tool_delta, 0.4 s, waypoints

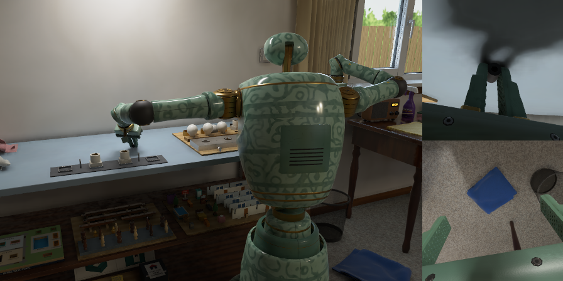R 614 346 1801, 0 100 0, -30 1 95, 110. L -357 503 1644, 9 82 56, -99 -1 17, 14. Base. Camera 522, 0 28 96, 100 -1 0

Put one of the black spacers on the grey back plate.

R500500500 L495502491479516543486 B500500500
